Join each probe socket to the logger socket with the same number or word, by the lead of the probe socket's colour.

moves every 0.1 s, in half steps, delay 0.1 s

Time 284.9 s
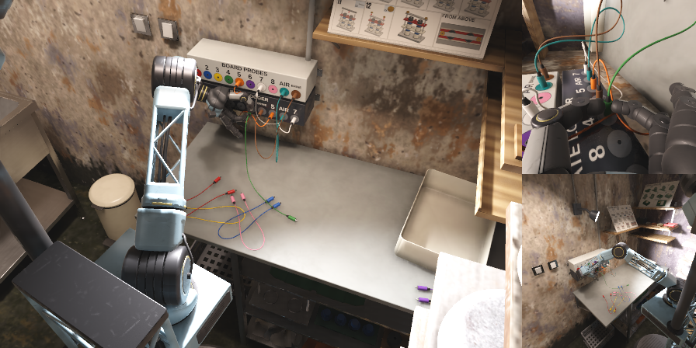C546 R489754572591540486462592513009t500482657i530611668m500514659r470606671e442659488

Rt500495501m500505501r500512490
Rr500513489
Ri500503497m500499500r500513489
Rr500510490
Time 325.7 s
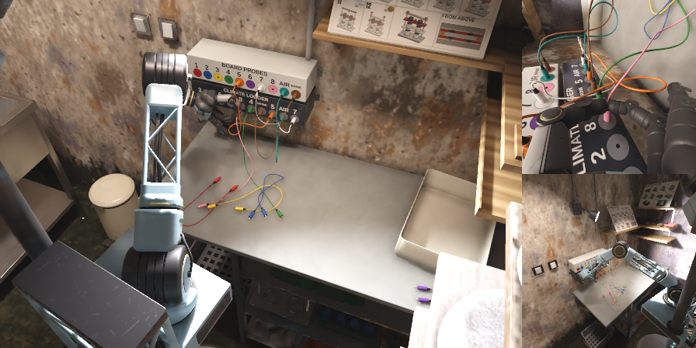C546 R478754573593538499463592514000t500486658i530604672m500508659r470604671e437655486

R499498513i500498501
R502498516t500519487i500497501r500495502
R503498518i500496502
R502498516
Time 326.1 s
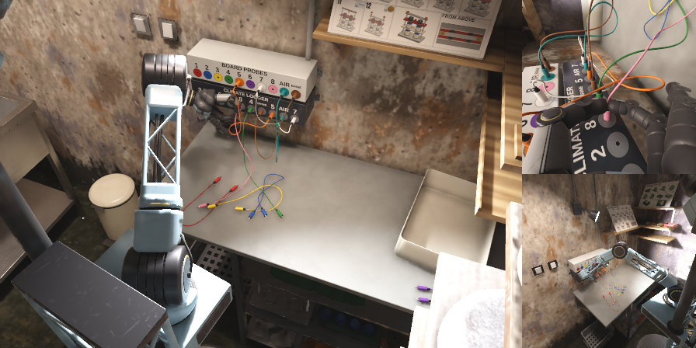C546 R478754573593538499463592514000t500486658i530603673m500508659r470595676e437655487

R503498518i500496502
R504498520
R505498524
R508498525i500498501
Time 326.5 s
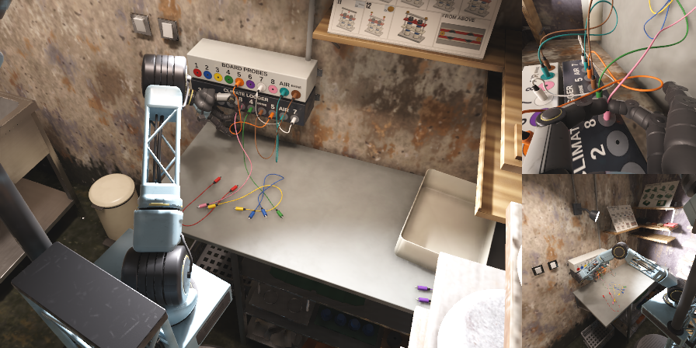C546 R478754574593538498463592514000t500486658i530598675m500508659r470595676e437656487

R509498529
hold
hold
R503498514
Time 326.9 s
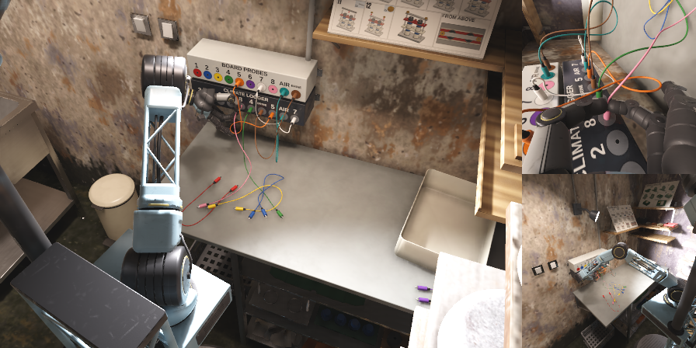C546 R478754574593538498463592514000t500486658i530596676m500508659r470595676e437657487

R501498502500500500500
R500498500t500512491i500507496m500481487r500508496
Rt500500497i500519488m500499497r500517491
Rt500490501i500521487m500513501r500525484
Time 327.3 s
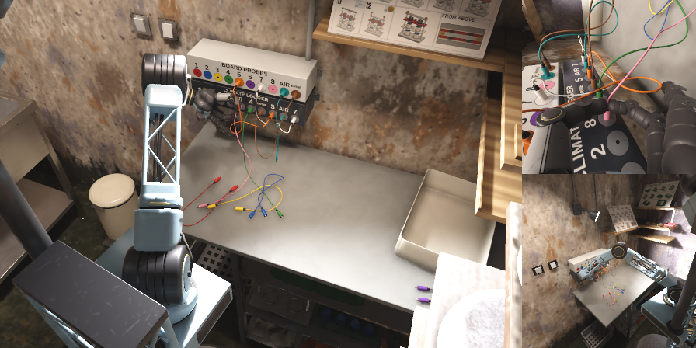C546 R478754574593538498463592514000t500486658i530597676m500508659r470596676e437656487

R501500502t500488501m500515501r500519487
Rt500488502i500513490m500516502r500514490
Rt500494500i500509493m500508501r500507494
Rt500499499m500502500r500505496
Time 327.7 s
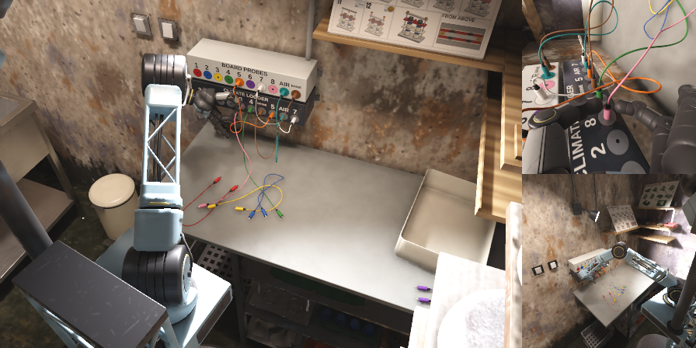C546 R477754574593538498463592514022t500477659i530618663m500521660r470620661e436656487

Rm500499500
Rm500498500r500505496
hold
Rr500503497
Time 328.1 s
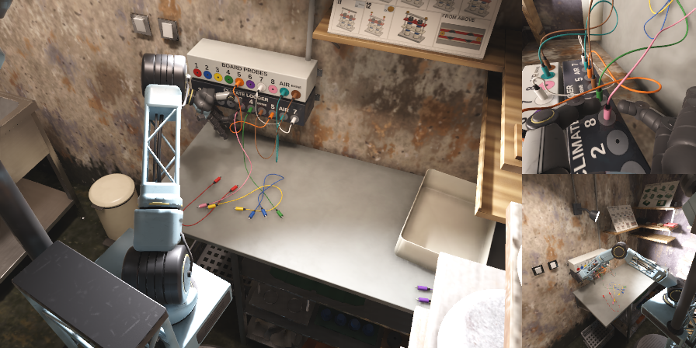C546 R477754574593538498463592514025t500475657i530625657m500523660r470622660e436656487

hold
R497498497
R484494491
R466490479
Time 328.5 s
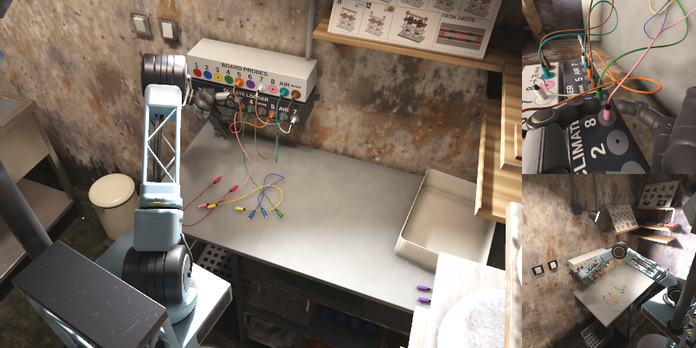C546 R477754574593538498463592514024t500475658i530625657m500523660r470625657e436655487

R451488452e488470479
R445488425e486454469
R446488399e485442461
R445488386e483438455
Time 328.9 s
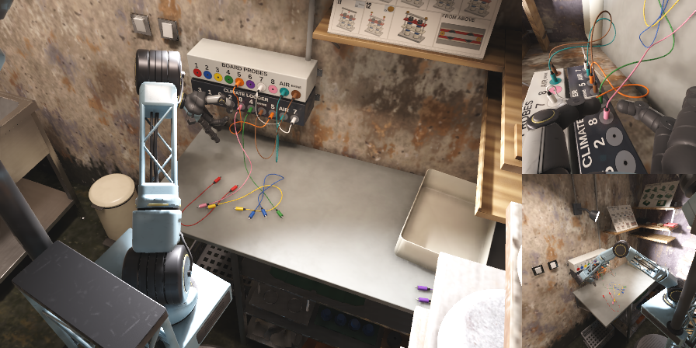C546 R468752565593538499463592514024t500475658i530625657m500523660r470625657e433649483

R448492377e484440453
R458496375499508503500
R485508384501532514500
R512522394504556526500
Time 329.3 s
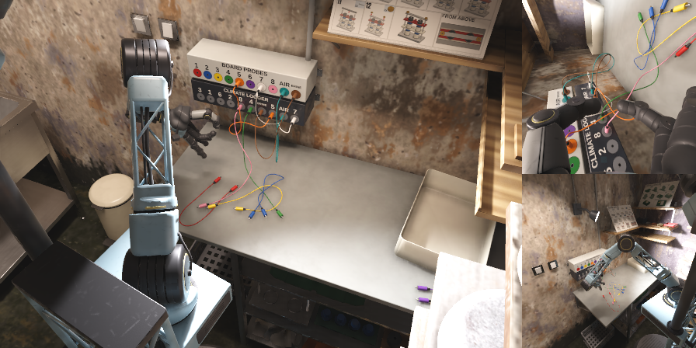C546 R458750540592538499463592514024t500475658i530625657m500523660r470625657e430637473

R531530404507568529500
R532530406512572530500
R532530412515572528500
R538530421518572525500
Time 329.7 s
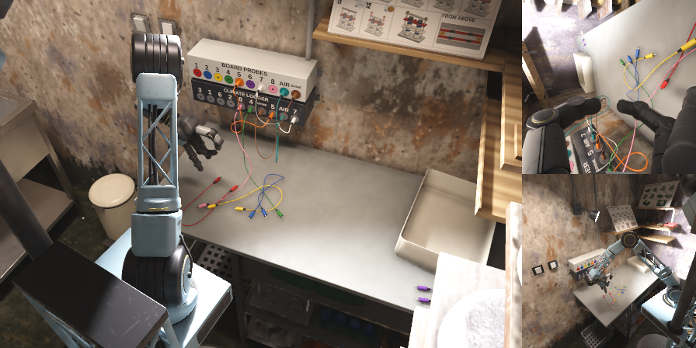C546 R461755518576555466457582537024t500475658i530625657m500522660r470625657e440632469

R541528430523572521500
R541528435527572520500e578474459
R543528440528570517500
R547528445530570512500
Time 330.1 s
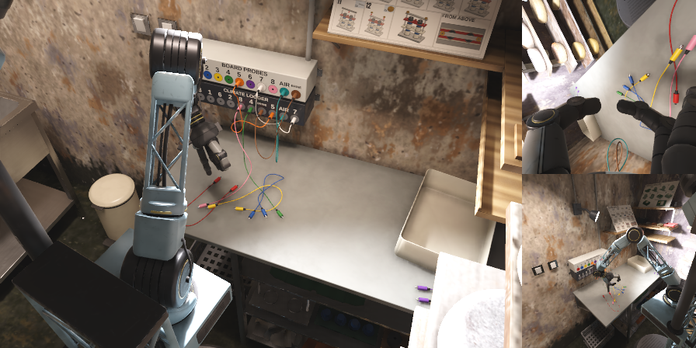C546 R468762502544572446472568567024t500475658i530625657m500522660r470625657e454627462

R545526450531570507500
R544526453532570505500
R548528458532568500500
R550528463533568496500
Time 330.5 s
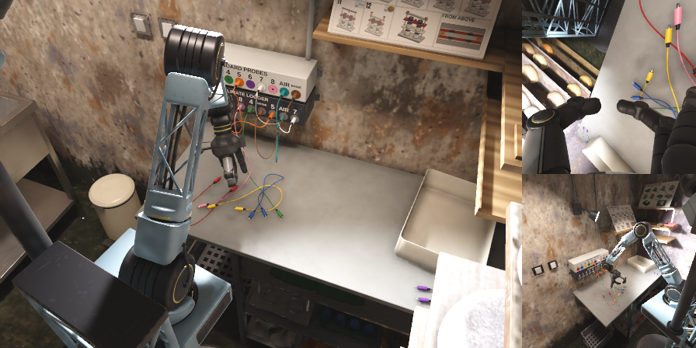C546 R476768491513585449508550586024t500475658i530625657m500522660r470625657e465621452

R547528467531566492500
R549528470532566490500
R550530479531566486500
R551532487528566483500
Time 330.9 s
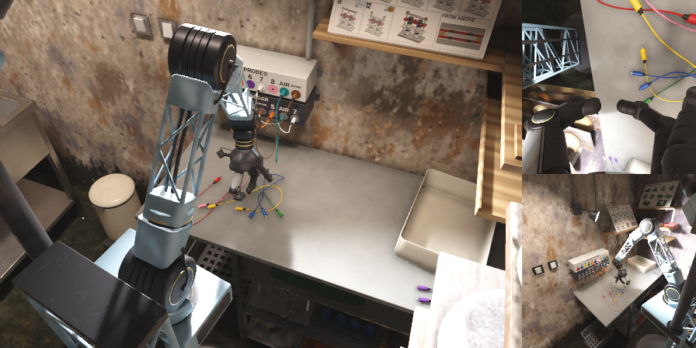C546 R486774485498595468552529580024t500475658i530625657m500522660r470625657e470615441

R550534506526566479500
R548534524527562476500
R542532537522546479500
R534532543514530486500
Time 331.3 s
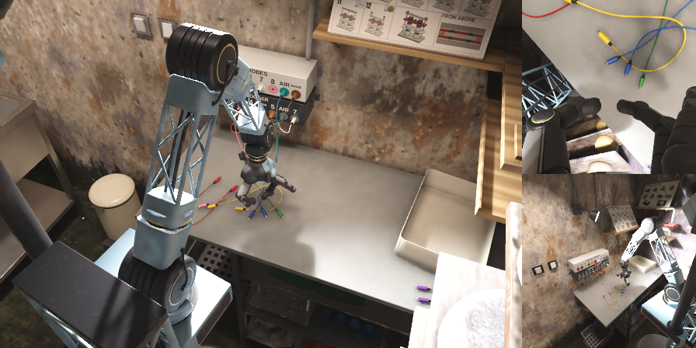C546 R496782486501599487587506550024t500475658i530625657m500522660r470625657e470614440

R523534538507514491500
R513534527
R503520514
hold
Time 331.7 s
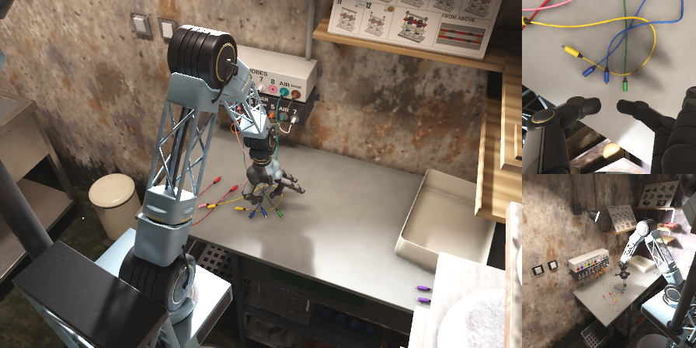C546 R502789493506600493593497537024t500475658i530625657m500522660r470625657e469619447

R500500500500500500500
R500500500
hold
R500502500500498500500
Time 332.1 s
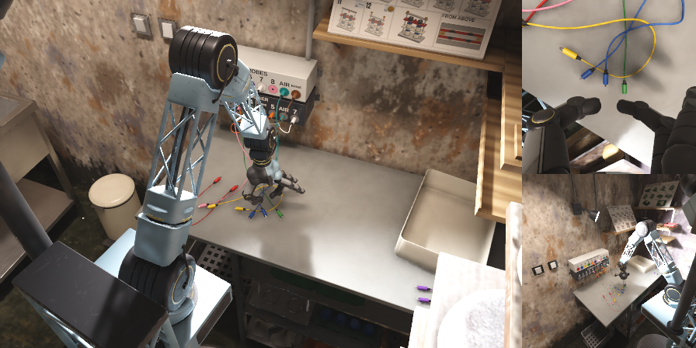C546 R502790494507600493593496537024t500475658i530625657m500522660r470625657e469620448

R499512496505486502500
R498528494508474505500
R500552494509466507500
R499572496509466507500
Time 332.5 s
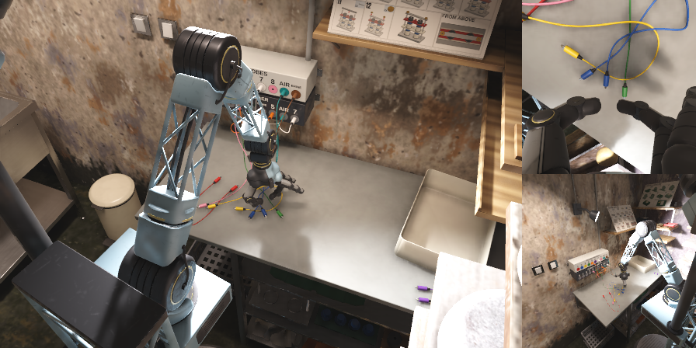C546 R502792494505600496589497546024t500475658i530625657m500522660r470625657e473621448

R497584499508476503500
R496582501505492502500
R492556514503514501500
R491526527500530500500
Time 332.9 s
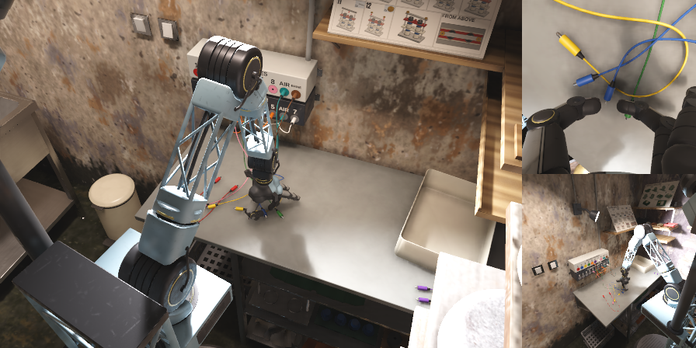C546 R501808493502600502580497560024t500475658i530625657m500522660r470625657e483631455

R489506528502532499500
R488502520500526500500
R494500513500518500500
R495500510500510500500
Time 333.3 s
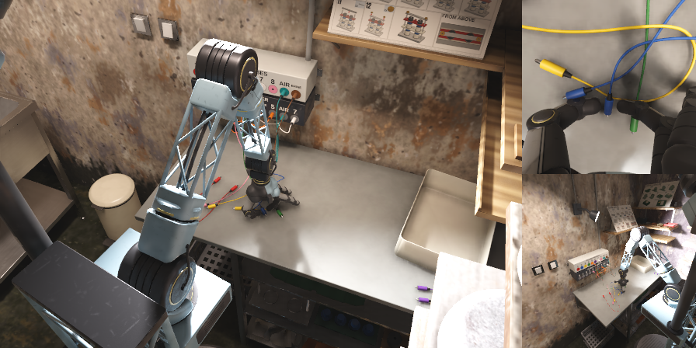C546 R499812498502600501590497542024t500475657i530625657m500522660r470625657e480634460

R496500506500506500500
R500500500
R505500490
R508500482
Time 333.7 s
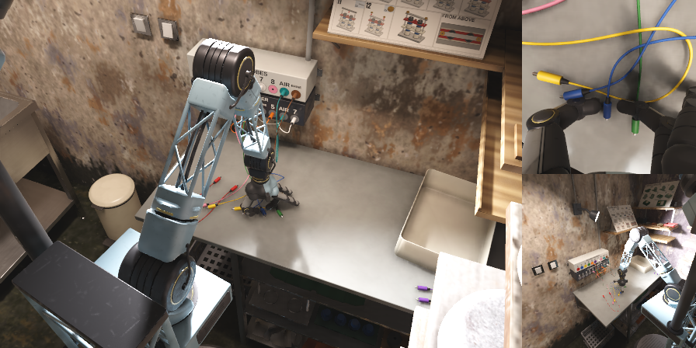C546 R498812500502600501593497537024t500475658i530625657m500522660r470625657e479634462

R507500484t500499501
hold
hold
hold
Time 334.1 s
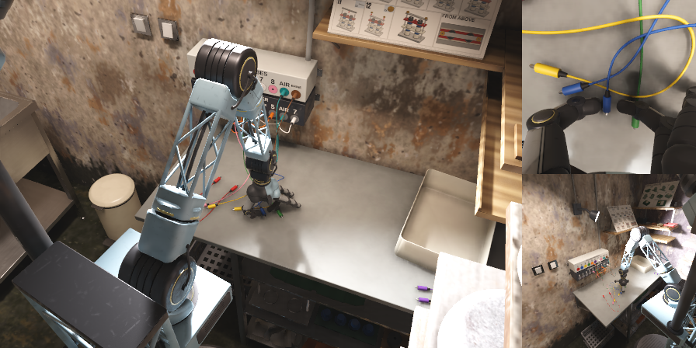C546 R500812497502600501593497537024t500475658i530625657m500522660r470625657e480634460

R500500500
hold
R496502506
R493502509501502497500
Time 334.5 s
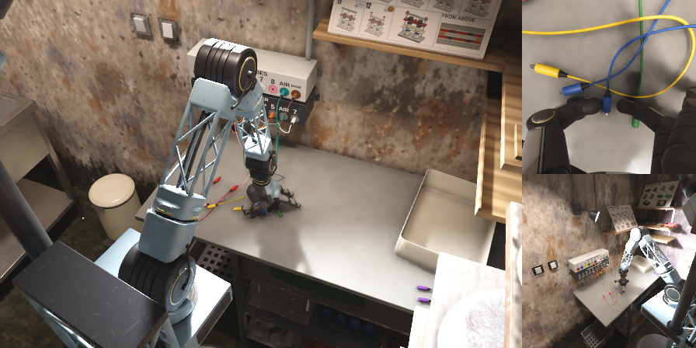C546 R500812497502600501593497537024t500475658i530625657m500522660r470625657e480634460

R495504508
R497506503
R503506501500502500500
Rt500501501m500498500
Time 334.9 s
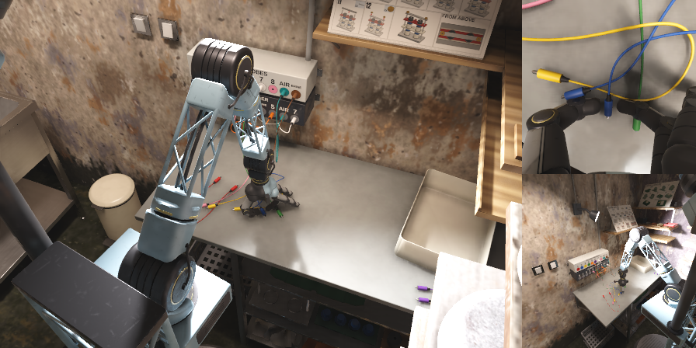C546 R498812498503600501593497537023t500476657i530625657m500522660r470625657e478634462

Rt500504501m500495500
hold
Rm500495500
Rt500503501m500495500
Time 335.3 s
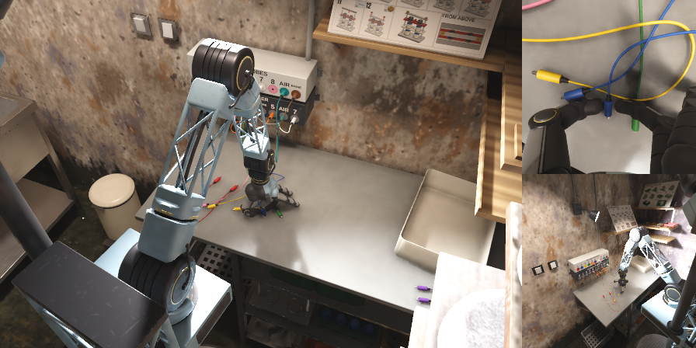C546 R499812498503600501593497536017t500479657i530625657m500518660r470625657e478634462

R502504499m500495500
Rt500503501m500495500
Rt500503501m500495500
Rt500501499i500499501m500495497r500499501
